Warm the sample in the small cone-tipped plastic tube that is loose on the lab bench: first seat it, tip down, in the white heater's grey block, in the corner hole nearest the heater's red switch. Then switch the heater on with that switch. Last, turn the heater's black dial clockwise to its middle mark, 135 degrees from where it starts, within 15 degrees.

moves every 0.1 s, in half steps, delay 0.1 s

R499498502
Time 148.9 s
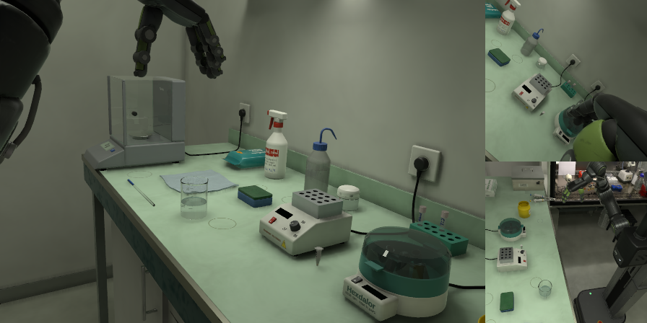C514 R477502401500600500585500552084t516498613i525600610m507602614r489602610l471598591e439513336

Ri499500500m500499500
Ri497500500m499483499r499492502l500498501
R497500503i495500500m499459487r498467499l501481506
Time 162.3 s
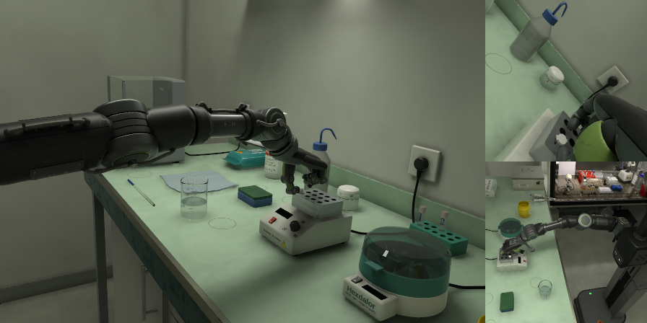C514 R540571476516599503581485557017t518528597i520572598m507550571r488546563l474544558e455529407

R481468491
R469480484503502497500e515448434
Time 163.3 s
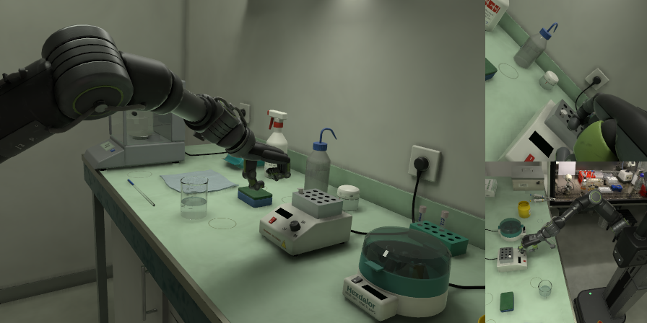C514 R517566463522597512582475552017t518528597i520572598m507550571r488546563l474544558e452504377

R481502491
hold
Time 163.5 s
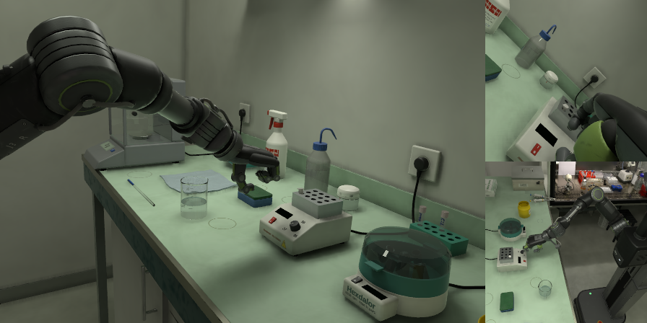C514 R513566460523596514582474550017t518528597i520572598m507550571r488546563l474544558e451502373

hold
R499498502500500500500
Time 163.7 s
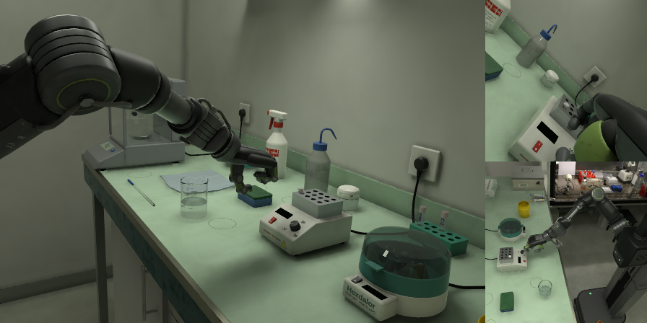C514 R512566460522597513582474550017t518528597i520572598m507550571r488546563l474544558e451502373

hold
hold
Rt500499501i499501502
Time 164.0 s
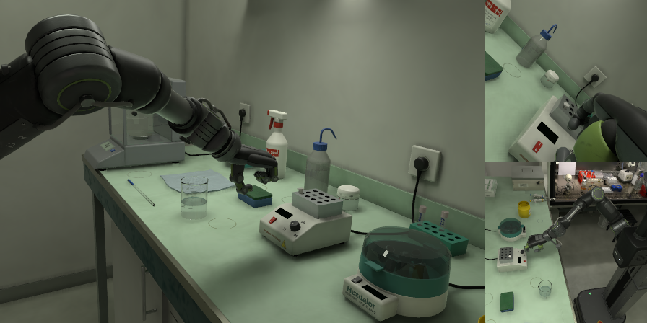C514 R512566460522597513582474550017t518528597i520572598m507550571r488546563l474544558e451502373

Rt499495507i498507508
Rt499486514i497517512
Rt498475514i498522509
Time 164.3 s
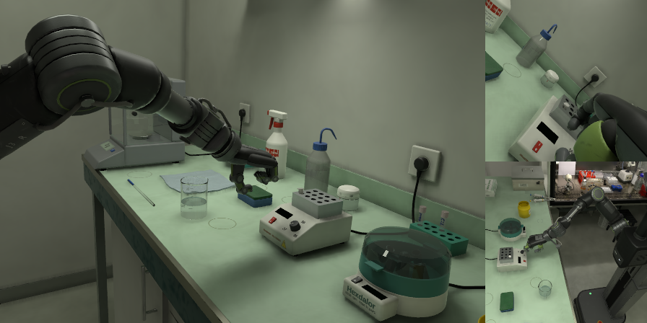C514 R512566460522597513582474550019t518527599i519575601m507550571r488546563l474544558e451502373

Rt499478509i499517503
Rt499484503i500508500
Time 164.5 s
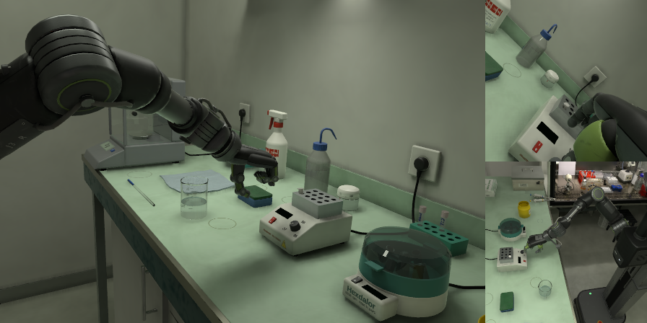C514 R512566460522597513582474550038t517515610i517589610m507550571r488546563l474544558e451502373

Ri500505499
Rt500496500
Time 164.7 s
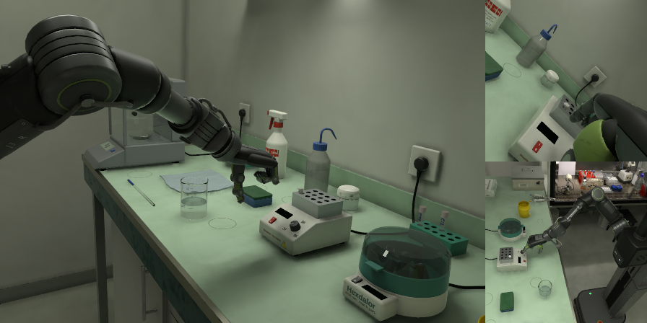C514 R512566460522597513582474550055t516502613i517597609m507550571r488546563l474544558e451502373

hold
R496500502t501506500i500496502
R497504503t500512500i499491503
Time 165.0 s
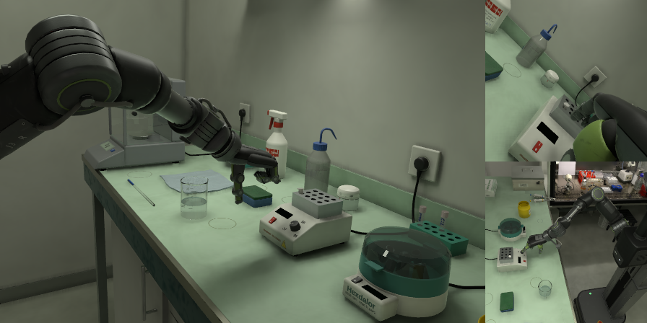C514 R512566460522597513582474550060t516499613i517600609m507550571r488546563l474544558e451502373

R499510502i500490503
R499514502t500510499i500489502
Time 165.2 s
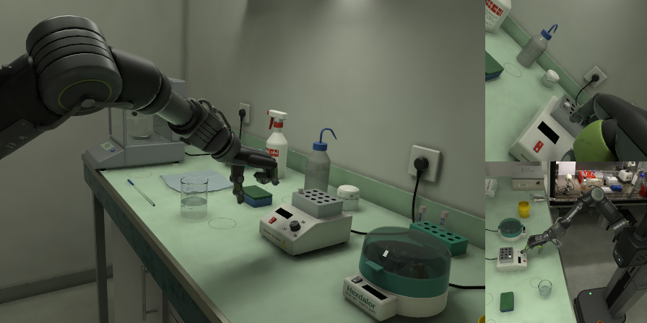C514 R512567460522597513582474550049t516507614i517594611m507550571r488546563l474544558e451502373

R499518502t500510500i500490502
R500518503t500511500i500490501
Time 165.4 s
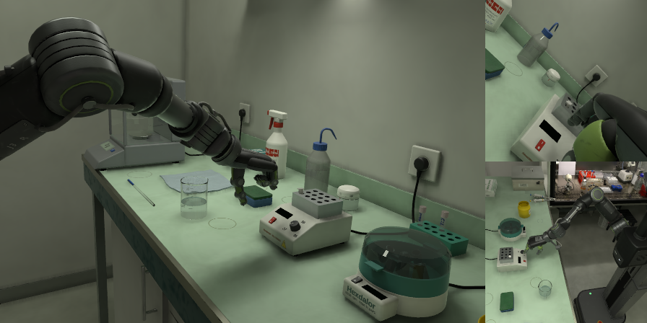C514 R512569460522597513582474550041t516512613i517588612m507550571r488546563l474544558e451503374

R500516503t500510500i500492501
R500516503t500501500i500498500
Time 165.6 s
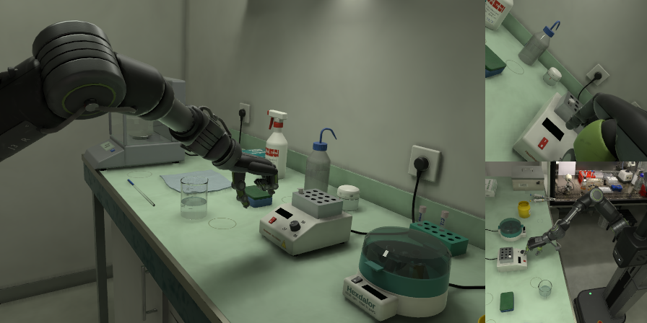C514 R513571461522597513582474551032t516518613i517582613m507550571r488546563l474544558e452503374

R499518502t500502499i500498500m500500499l500500499
R499516502t500499500m499500500l500501500
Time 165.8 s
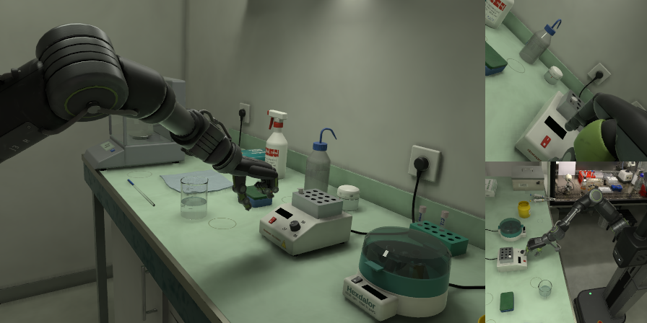C514 R513573461522597513582474550028t516520613i517580613m507550571r488546563l474544558e452504375

R499516502t500503500i500498500l500500501
R500516503t500503500m500500501l500500501
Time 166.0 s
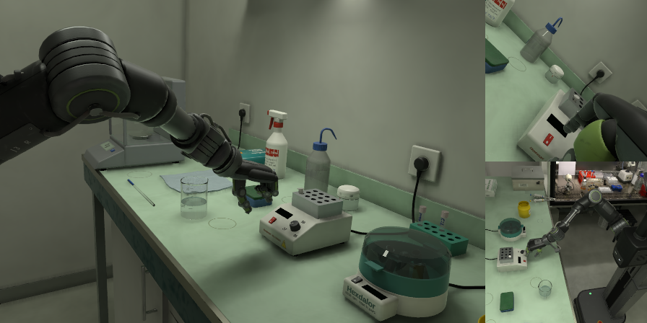C514 R513575461522597513582474550026t516520613i517576613m506550570r488546563l474544558e453505375

R500516503t500505499i500495500m501500500l500500499
R500516503t500502500i500501500l500500499
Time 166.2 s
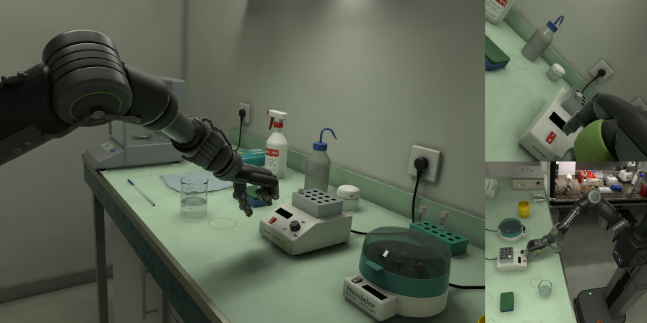C514 R513577461522597513582474550024t516522613i518575613m506550571r488546563l474544558e454506376

R499516502
R499512502
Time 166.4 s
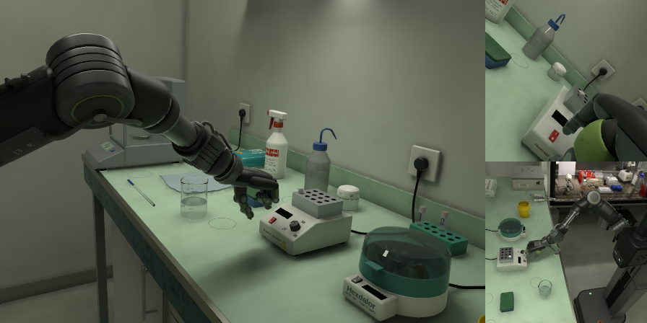C514 R514579461522597513582474550021t516524613i518573613m507550571r488546563l474544557e454507377

R499506502m499500500l500500501
hold
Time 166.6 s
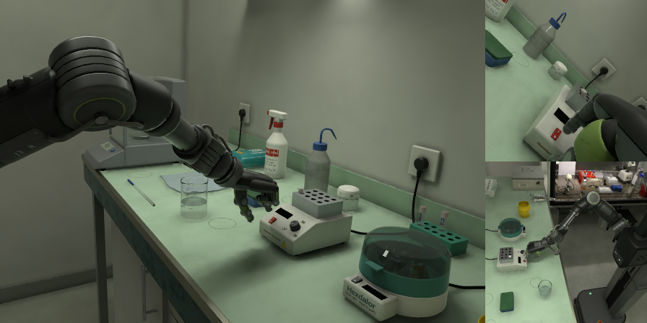C514 R514580461522597513582474550022t516524613i518574613m507550570r488546563l474544557e455507377

hold
R502506501
R506512505
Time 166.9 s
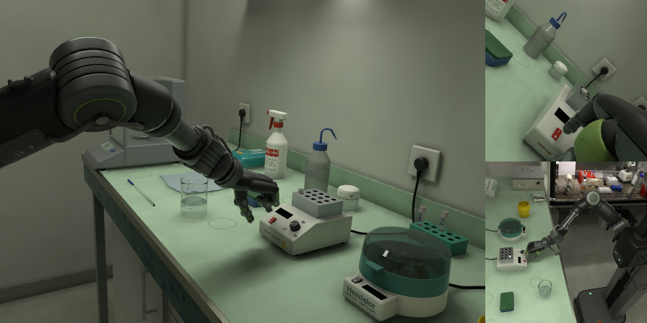C514 R514580461522597513582474550022t516524613i518574613m506550570r488546563l474544558e455508377

R508516507
R506514505
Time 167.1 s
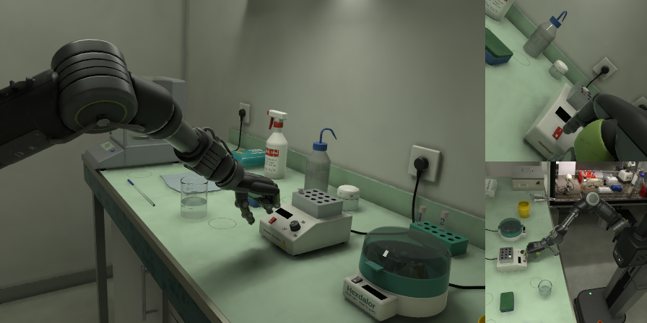C514 R515582462522597513582474550022t516524613i518574613m506550570r488546563l474544558e455509378

R506512505
R506506508
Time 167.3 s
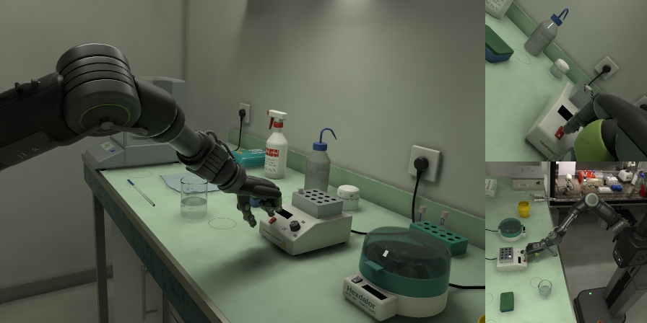C514 R516583462522597513582474550022t516524613i518574613m506550570r488546563l474544558e456510379

R506504508
R505502507i500502500
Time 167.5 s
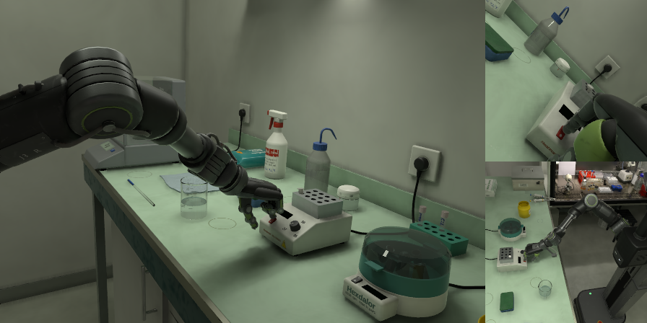C514 R517584463522597513582474550022t516524613i518574613m506550570r488546563l474544558e456510380

R503502503i500503500
Ri499503500
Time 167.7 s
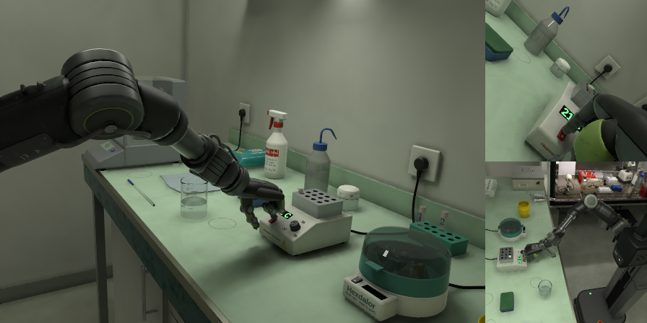C514 R517585463522597513582474550022t516524613i518574613m506550570r488546563l474544558e456511381

R497494500i499504500
R496488499i499504500
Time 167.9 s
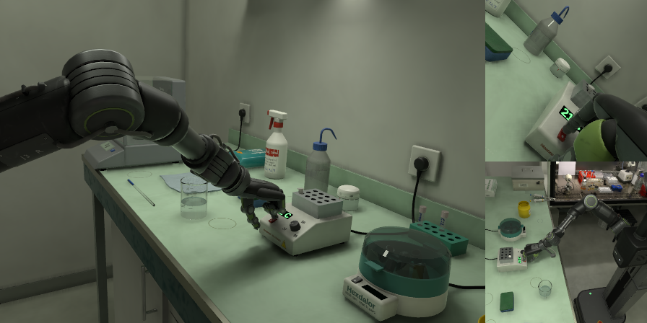C514 R518585463522597514582474550022t516524613i518574613m506550570r488546563l474544558e456511381

R490480496
R487474491498498499500i500499500
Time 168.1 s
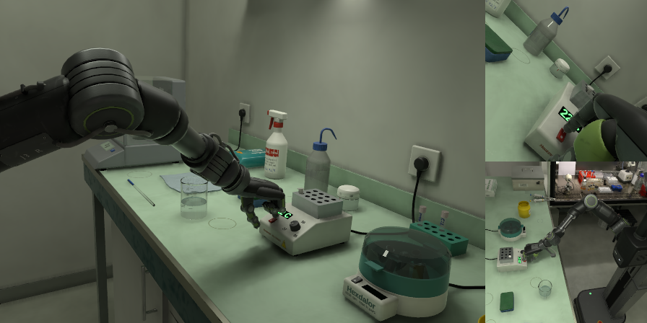C514 R517584463522597513582474550024t516524613i517577613m506550571r488546563l474544558e456510381

R491474489497486495500i500499500
R499476486495474490500
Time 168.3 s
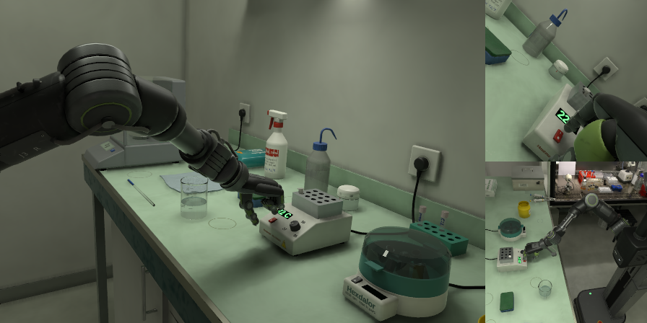C514 R516582462522597513582474551024t516524613i517577613m506550571r488546563l474544558e455509379

R507484485492466488500
R511490488492464488500
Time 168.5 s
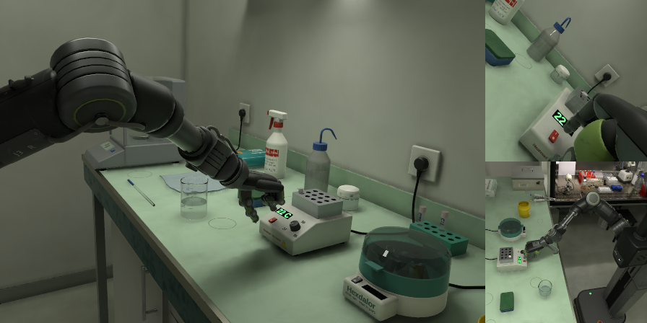C514 R516579461524596514576472558023t516524613i517576613m506550571r488546563l474544558e455508376

R512494489491466489500
R512496489491466489500
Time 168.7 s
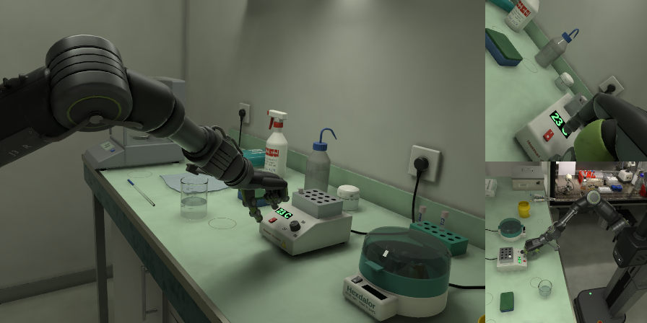C514 R518578460527595514567471569023t516524613i517576613m506550571r488546563l474544558e454507375

R514494491492466488500
R515494489492466488500
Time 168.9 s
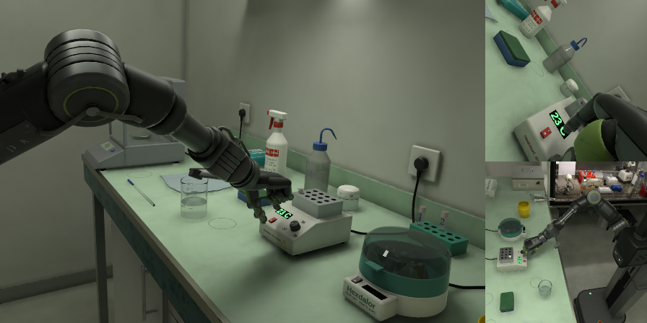C514 R519578458529595514557471577023t516524613i517576613m506550571r488546563l474544558e453505376

R515492489492466488500
R514492491492466488500
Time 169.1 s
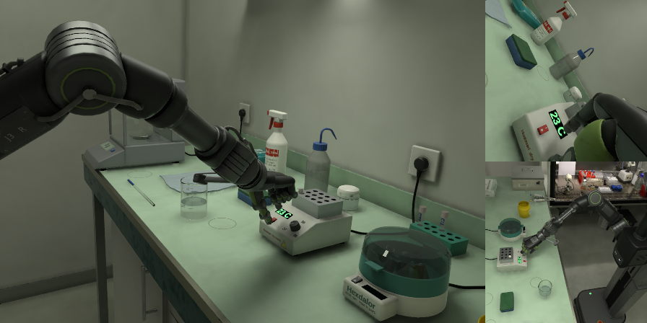C514 R521578457531594515545471585023t516524613i517576613m506550571r488546563l474544558e451502381

R512494489492466488500
R513496488492466488500
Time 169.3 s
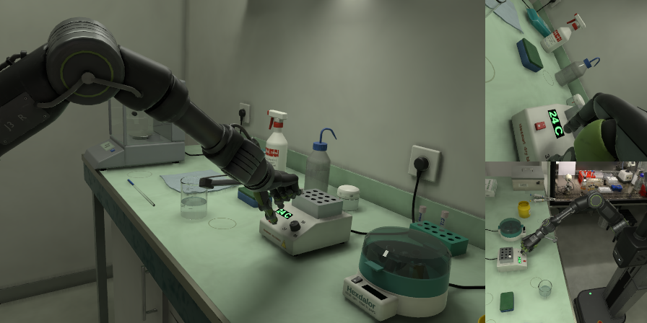C514 R523577456533593517533472590023t516524613i517576613m506550571r488546563l474544558e450501385

R513496488492466488500
R513496488492466488500
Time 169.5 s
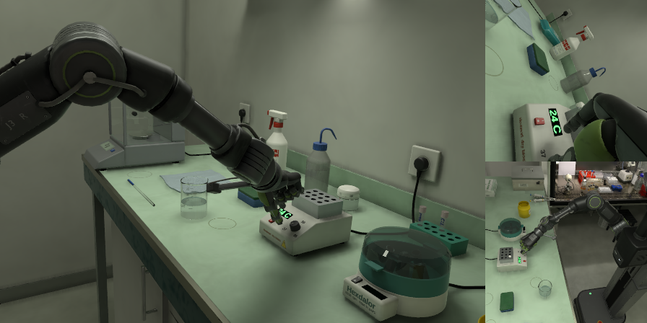C514 R525577455535592518520473594023t516524613i517576613m506550571r488546563l474544558e450502387

R514496491492466488500
R514498491494468489500
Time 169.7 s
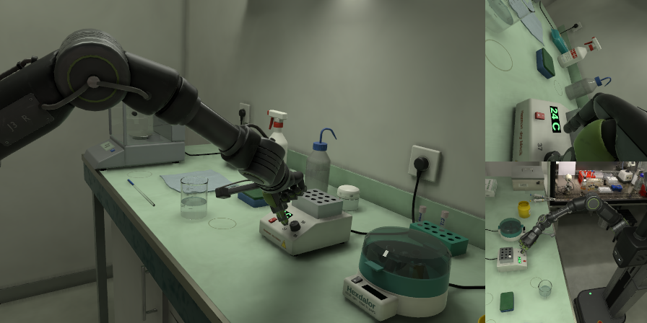C514 R527576453537591520507476597023t516524613i517576613m506550571r488546563l474544558e452504388

R512506495495478493500
R508512499495488496500
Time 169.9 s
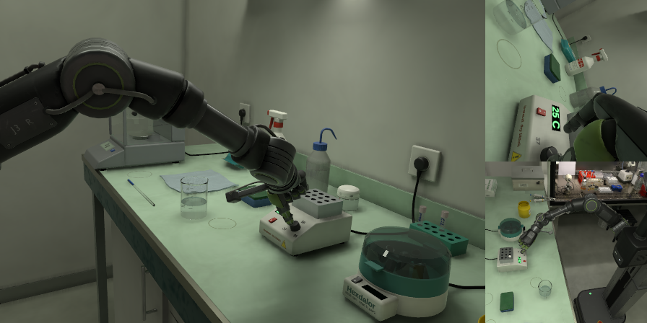C514 R528576453538590523494478597023t516524613i517576613m506550571r488546563l474544558e453506389

R503510503
hold
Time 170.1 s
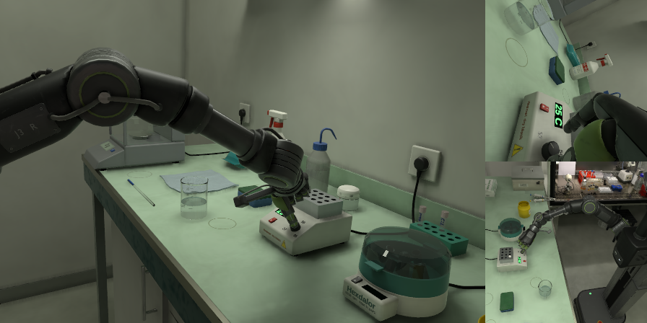C514 R530578452538590523488480597023t516524613i517576613m506550571r488546563l474544558e454509390

hold
hold
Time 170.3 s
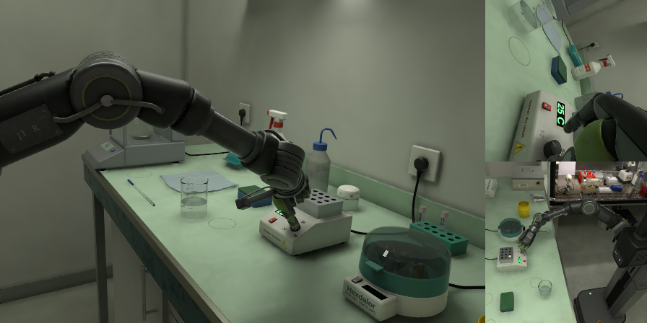C514 R530578453538590523488480597023t516524613i517576613m506550571r488546563l474544558e455510390

R502504501
R506512502
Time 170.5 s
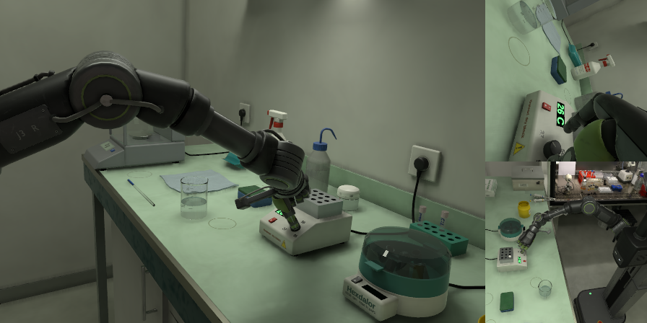C514 R530578452538590523488480597023t516524613i517576613m506550571r488546563l474544558e455510390

R507518504
R506514505
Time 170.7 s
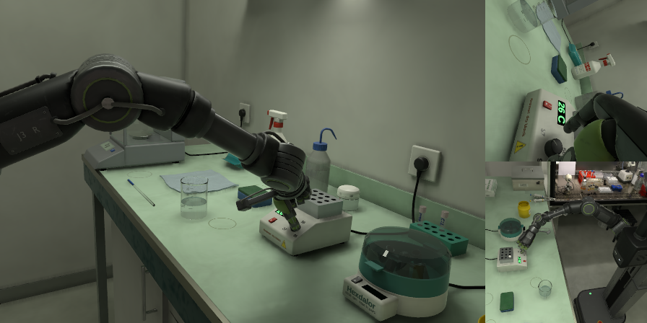C514 R531580453538590523488480597023t516524613i517576613m506550571r488546563l474544558e455511390

R502508504
hold
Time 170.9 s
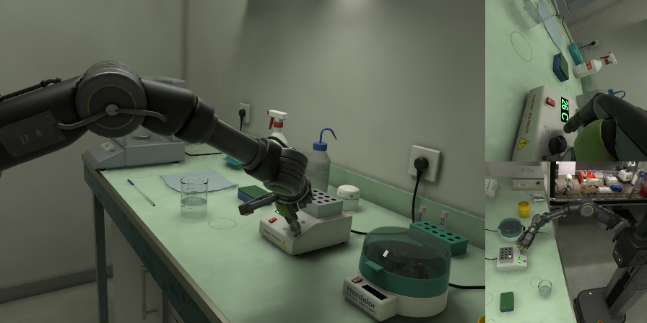C514 R532581453538590523488480597023t516524613i517576613m506550571r488546563l474544558e456513391

hold
hold
